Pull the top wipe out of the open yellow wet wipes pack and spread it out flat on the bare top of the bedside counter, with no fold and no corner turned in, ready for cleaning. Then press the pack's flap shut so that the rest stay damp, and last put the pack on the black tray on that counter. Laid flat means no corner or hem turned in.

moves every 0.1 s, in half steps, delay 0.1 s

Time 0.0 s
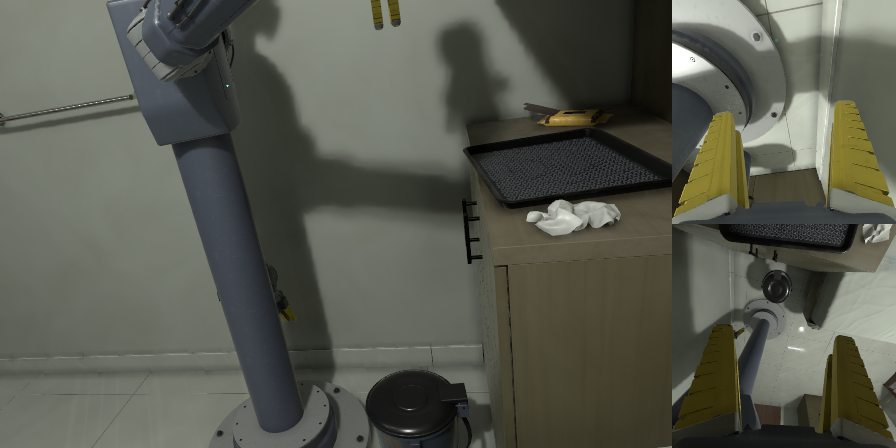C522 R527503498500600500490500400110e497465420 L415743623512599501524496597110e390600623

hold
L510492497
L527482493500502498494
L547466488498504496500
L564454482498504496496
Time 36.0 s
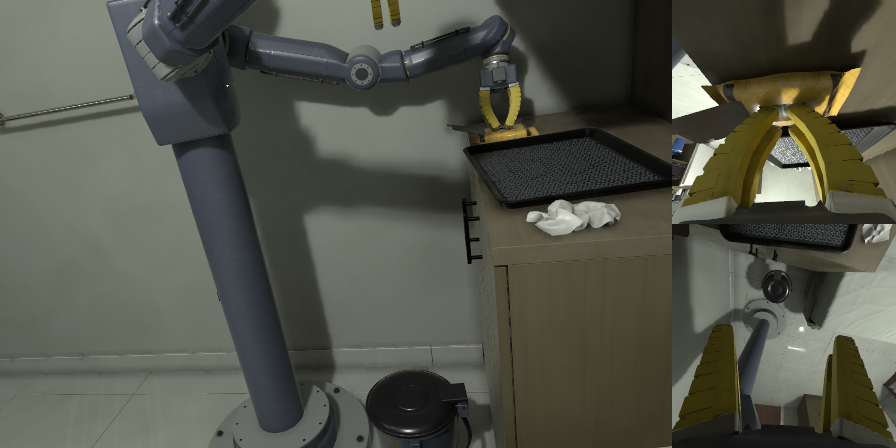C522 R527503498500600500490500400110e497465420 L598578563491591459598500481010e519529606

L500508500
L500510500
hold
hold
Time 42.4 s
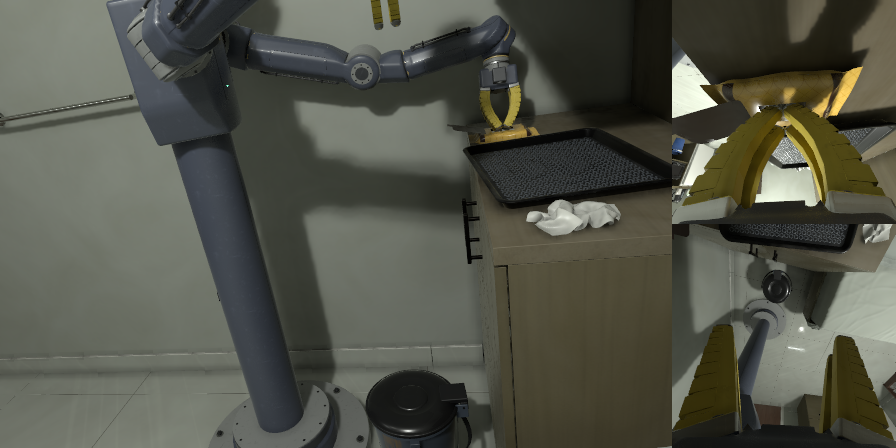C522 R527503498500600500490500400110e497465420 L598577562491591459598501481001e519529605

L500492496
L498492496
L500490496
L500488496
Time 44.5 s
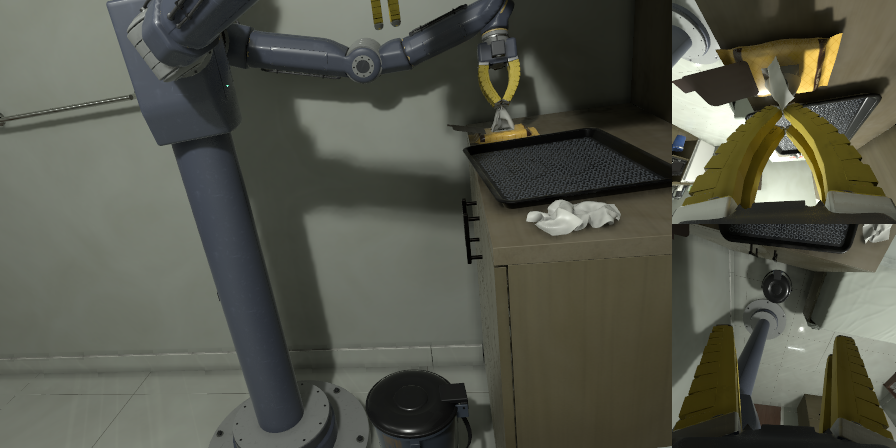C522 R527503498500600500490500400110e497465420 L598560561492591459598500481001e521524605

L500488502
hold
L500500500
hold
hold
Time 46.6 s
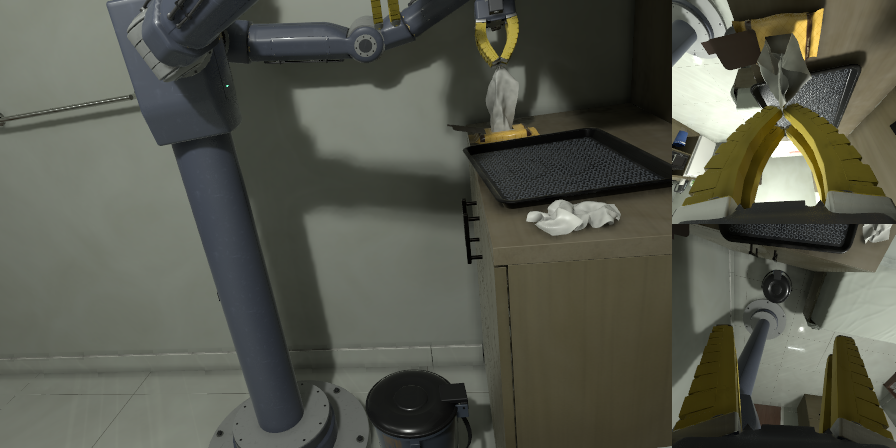C522 R527503498500600500490500400110e497465420 L598537561492591459598500481001e524511606

hold
hold
hold
hold
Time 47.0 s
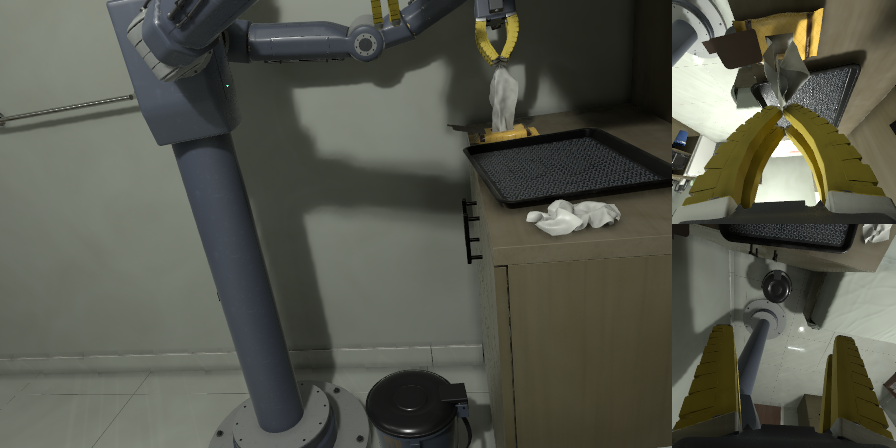C522 R527503498500600500490500400110e497465420 L598537561491591459598500481001e524511606

hold
hold
hold
hold
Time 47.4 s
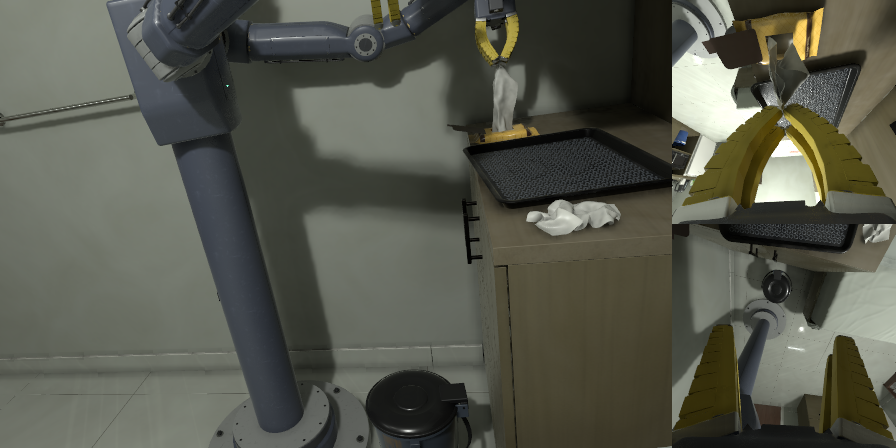C522 R527503498500600500490500400110e497465420 L598537561491591459598501481001e524511606

L507500505498492500500
L516500512498486500500
L524502519498478500500
L531500520498472498500
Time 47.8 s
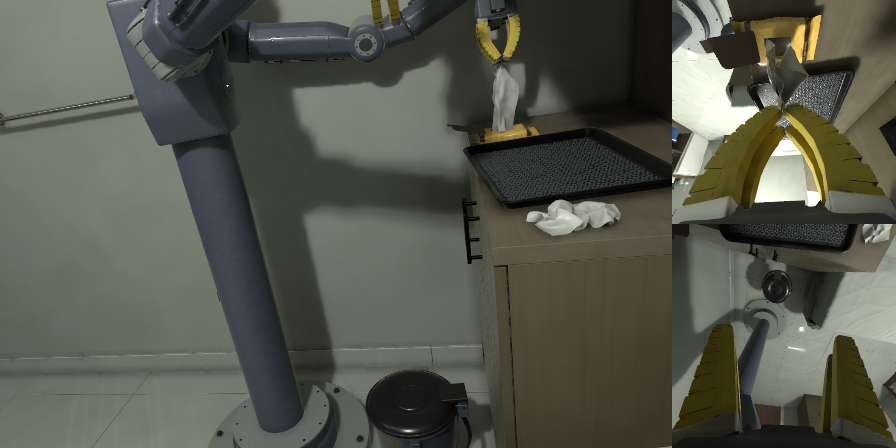C522 R527503498500600500490500400110e497465420 L601537563495590457600501491001e524511608

L533502524498468498500
L536500528498466498500
L538500528498464498500
L537500526498464498500
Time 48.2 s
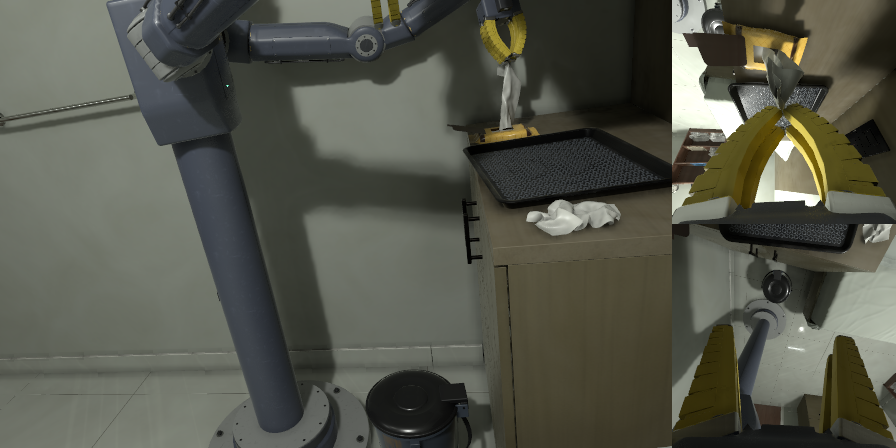C522 R527503498500600500490500400110e497465420 L607537568506589456599500513000e524512611

L535500526498464500500
L533500526498464500500
L529500523500466498500
L516502512500480498500
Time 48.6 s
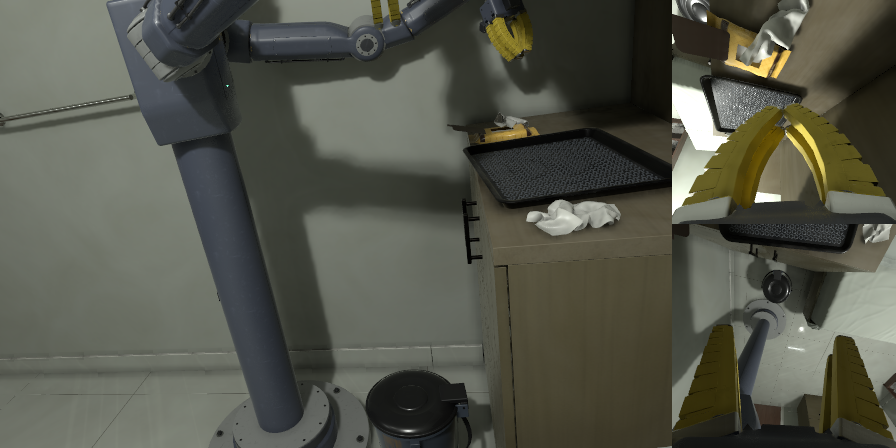C522 R527503498500600500490500400110e497465420 L615537574518589458592500539000e524511614

hold
hold
L498506502500494502507
L499512506502486504515
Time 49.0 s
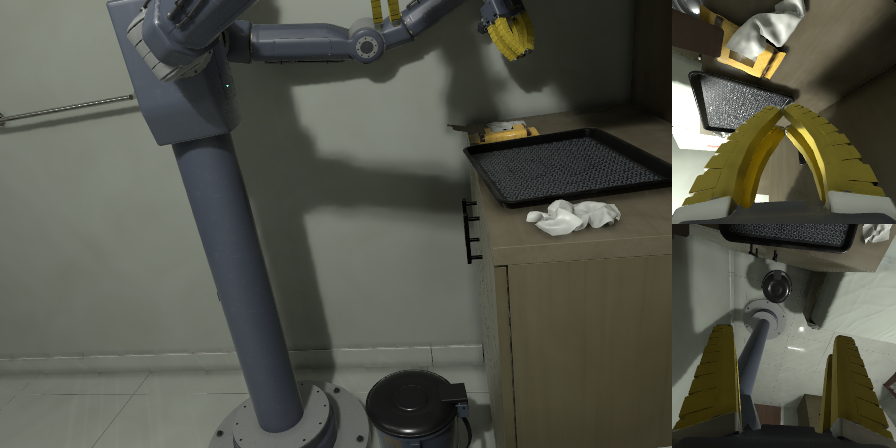C522 R527503498500600500490500400110e497465420 L616537575521589459589500546000e524513615

L497518508504480503500
L495524511505474505527
L495530513505470507500
L495528513507468507530
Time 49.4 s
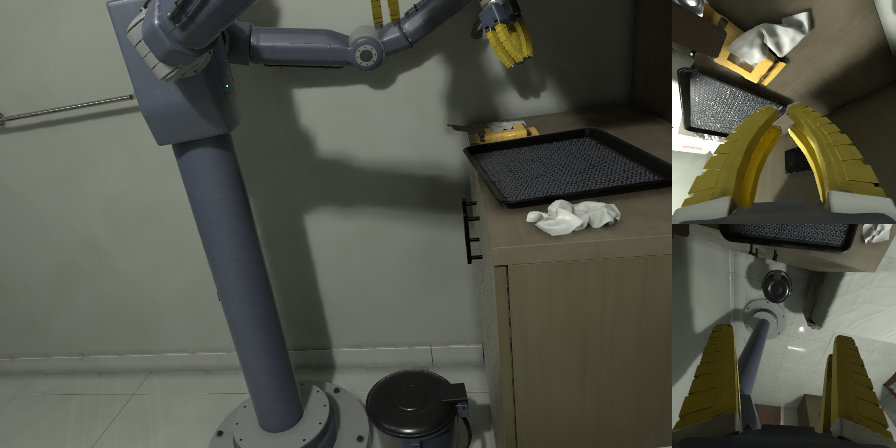C522 R527503498500600500490500400110e497465420 L615542577524591465580502560016e523518616

L496530515507468507500
L496528515507468507516
L496530515505468507500
L495528513505468507514
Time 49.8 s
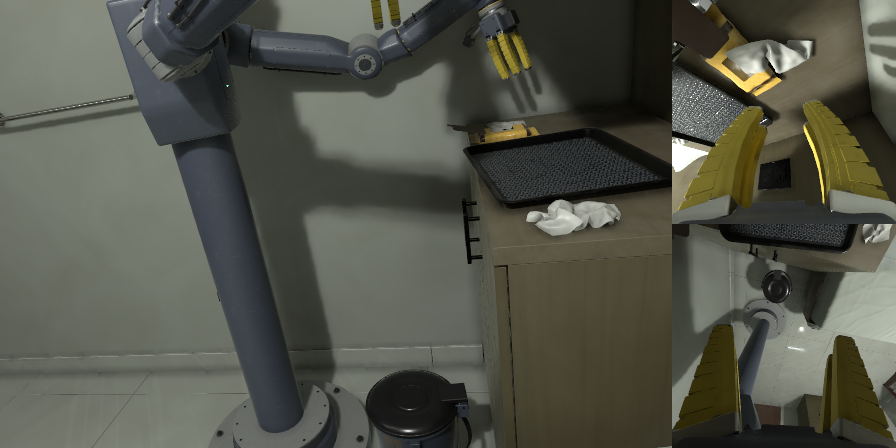C522 R527503498500600500490500400110e497465420 L614549580526594477561503580053e521524616

L493530513507468507500
L493530513507468507513
L495528513507468507500
L497526512505472507506
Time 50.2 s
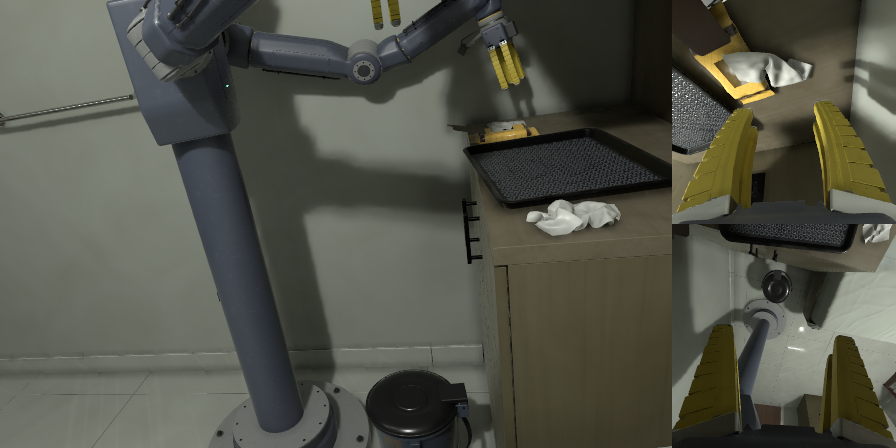C522 R527503498500600500490500400110e497465420 L613555583525596487542502591076e520527615

L497520508505478505500
L497514506504484503500
L498506502502492502500
hold
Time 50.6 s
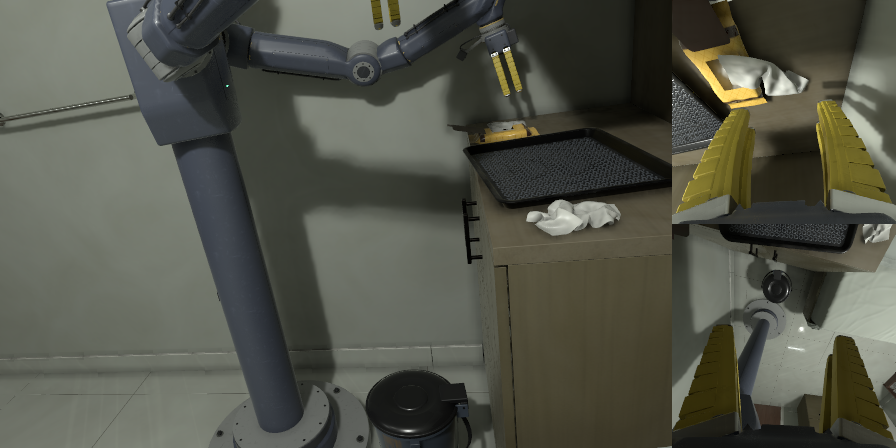C522 R527503498500600500490500400110e497465420 L613559585523597494527500596081e520527613

L500500500
hold
L500500500500498500497
L496502498500492500500
L491504495500486500492
L489506491502478500500
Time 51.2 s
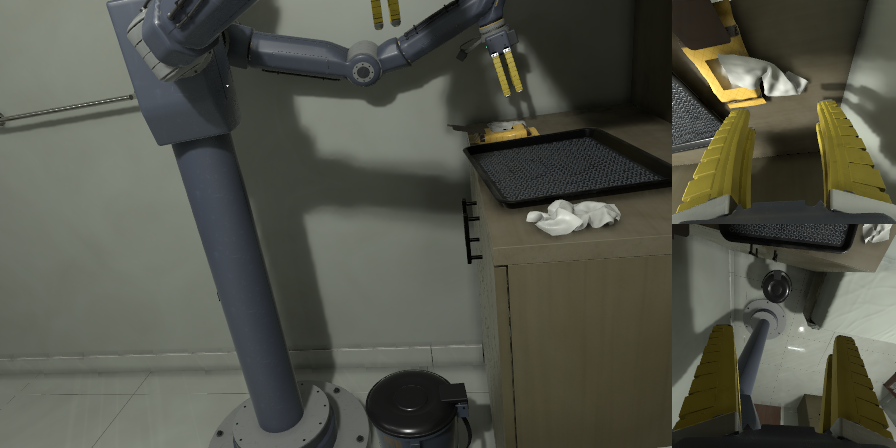C522 R527503498500600500490500400110e497465420 L612559585524597495523500597081e520529612

L487506490502472502486
L483506490502468502500
L483508490502464502494
L482510488504464502500
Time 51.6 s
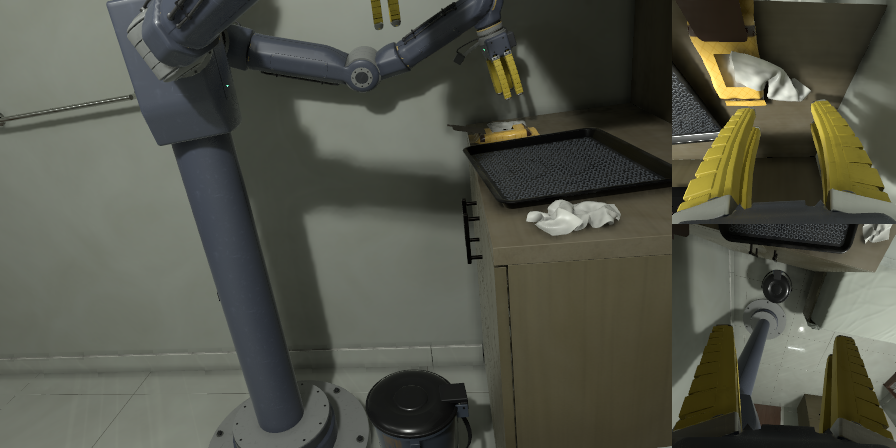C522 R527503498500600500490500400110e497465420 L609560583524597500504499600068e519531609

L482508488504464502493
L481508490502464502500
L481510490502464502493
L480510488504464502500
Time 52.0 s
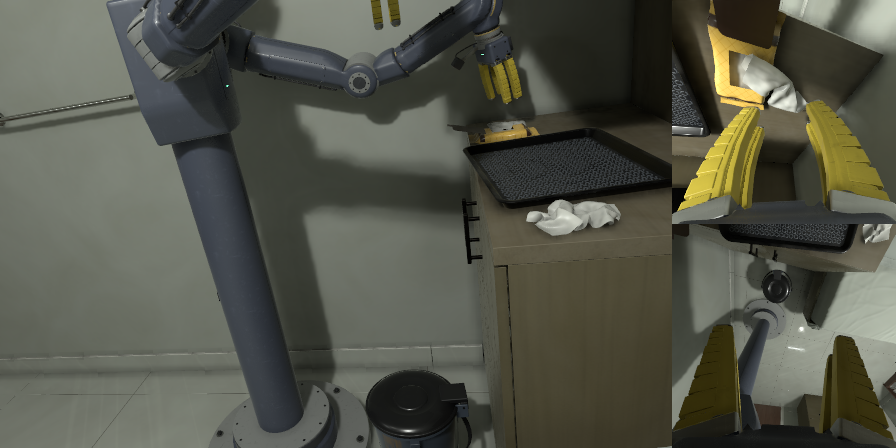C522 R527503498500600500490500400110e497465420 L605562580521597509473497596055e516535602

L482508486504464502493
L482508488504464502500
L481508490504464502494e493502475
L480508488502464500500
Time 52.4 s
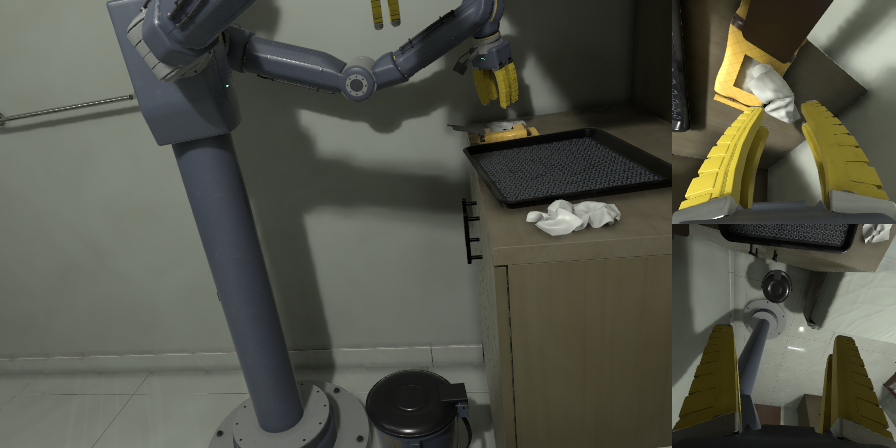C522 R527503498500600500490500400110e497465420 L601564577516597517448494585043e515536595

L482508488502464500493
L482508488502466502500
L483508490504470502497
L485506494502476502500
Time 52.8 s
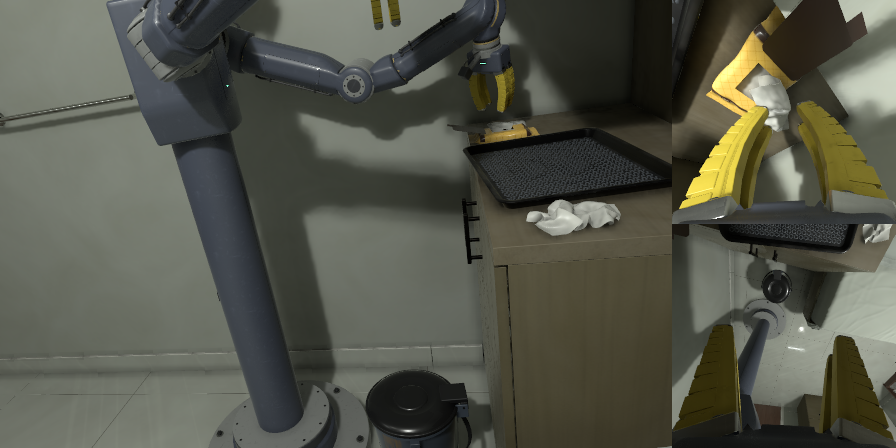C522 R527503498500600500490500400110e497465420 L597566575511597522429493570035e513536590

L491504493502482500500
L496502497502490500500
hold
hold
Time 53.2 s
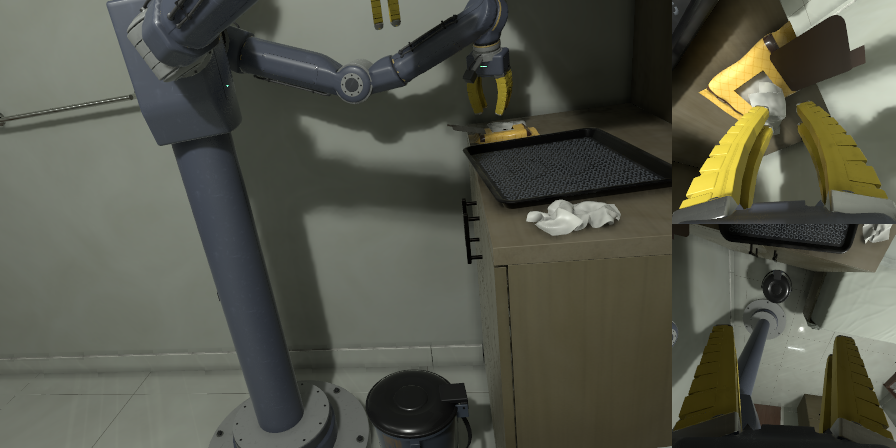C522 R527503498500600500490500400110e497465420 L595567574508597525420491559034e512535586

hold
L500508498500500500493
L500518496500500500488
L500522496
L500520498
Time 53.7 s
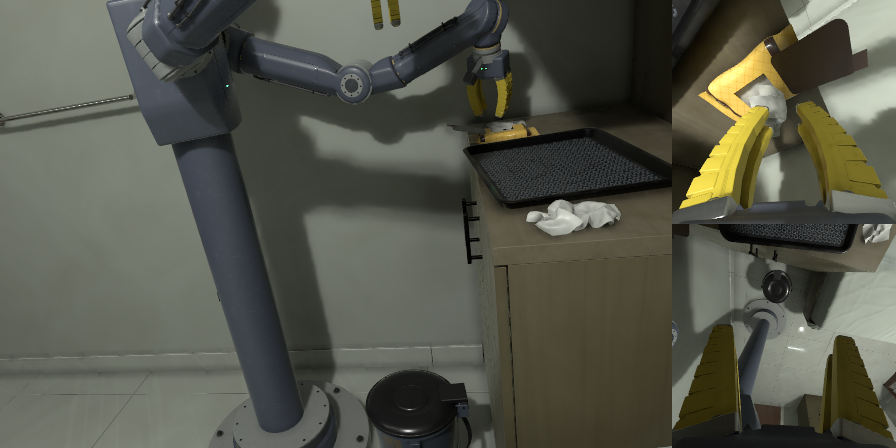C522 R527503498500600500490500400110e497465420 L595569573508597525420491559032e512536586

L500518498
L500518498
L500518500
L500518500
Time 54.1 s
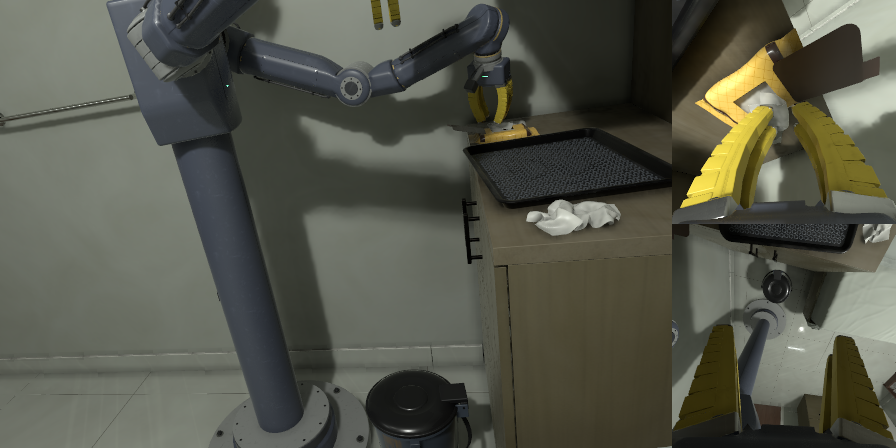C522 R527503498500600500490500400110e497465420 L595573573508597525420491559023e512537587

hold
hold
L500500500
hold
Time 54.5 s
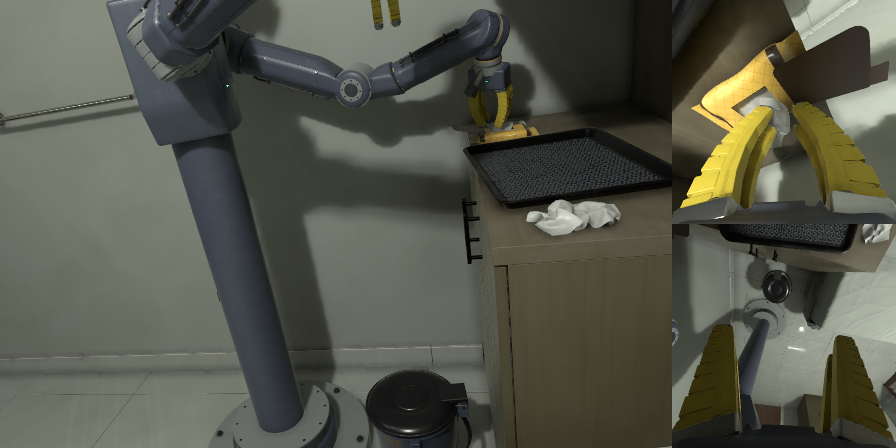C522 R527503498500600500490500400110e497465420 L595575573508597525420491559023e511538588

L500500500500500500477
hold
hold
hold
hold
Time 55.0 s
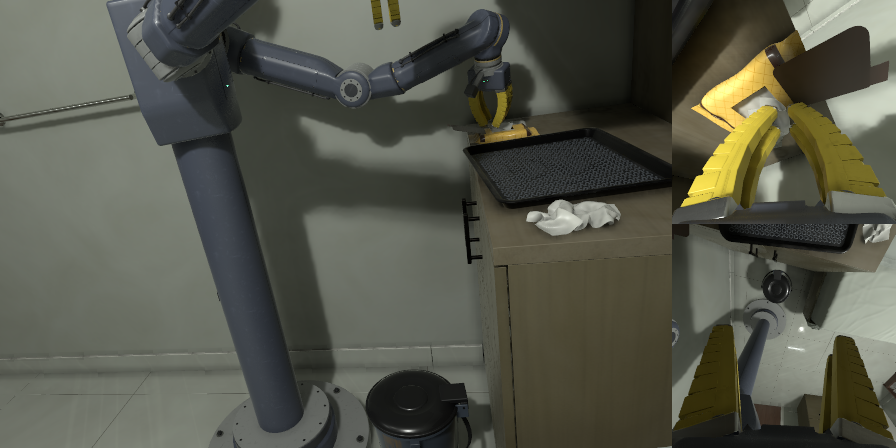C522 R527503498500600500490500400110e497465420 L595575573508597525420491559001e511538588

hold
hold
L500502500
hold
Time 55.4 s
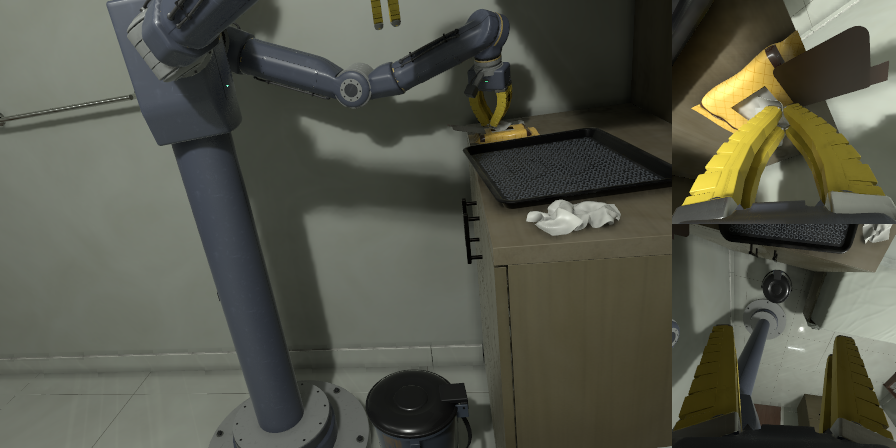C522 R527503498500600500490500400110e497465420 L595575573508597525420491559000e511538588

L500504502
L500504502
hold
hold
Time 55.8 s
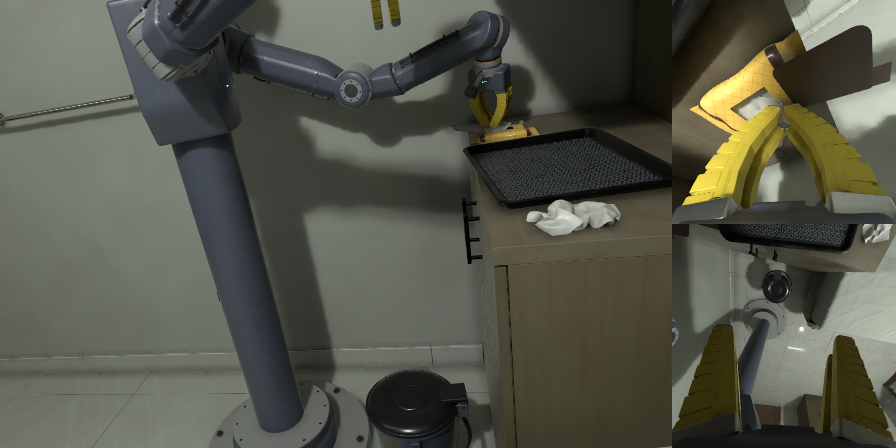C522 R527503498500600500490500400110e497465420 L595576573508597525420491559000e511538588

hold
L500498502
L505482505500506498500e503498510
L509466511500510496500e506496513
L512454517502512496500
L512452517502514496500
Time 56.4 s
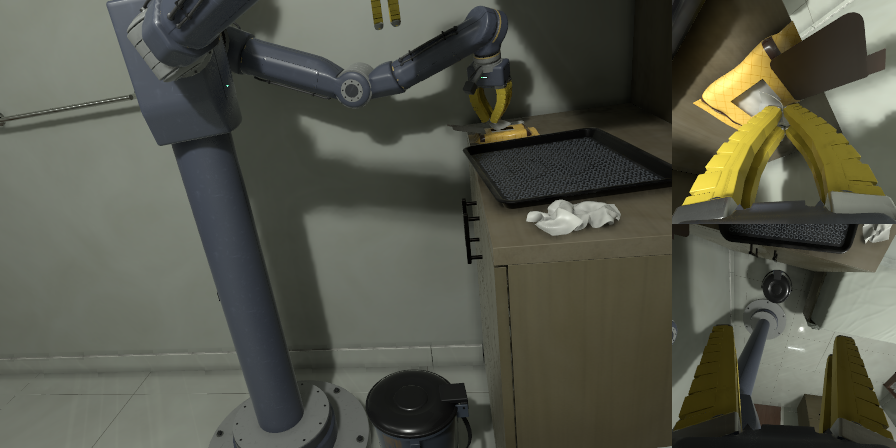C522 R527503498500600500490500400110e497465420 L596572574510596524422492562000e512538590

L516452516502514496500
L520456516501516494500
L526460513501520492500
L532464512503526490500
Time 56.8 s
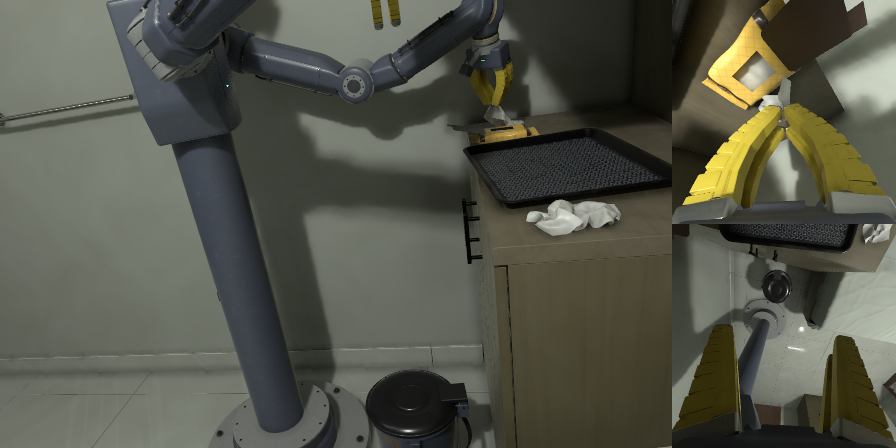C522 R527503498500600500490500400110e497465420 L600560578518596524431495572000e514535593

L540462511503532488500
L544462511503534488500
L546462511503534488500e518476548
L548462510502534486500
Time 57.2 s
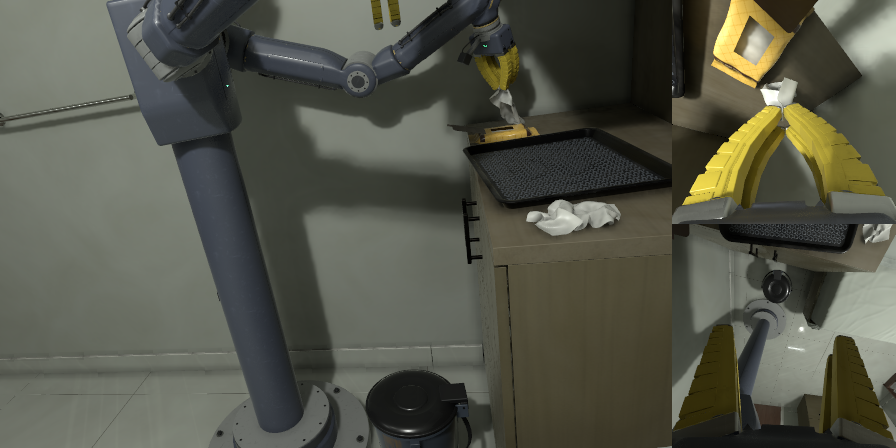C522 R527503498500600500490500400110e497465420 L607553580530593521447498585000e517532599

L548460510502534486500
L545458509500536486500
L545458509501534488500
L548458510503532488500
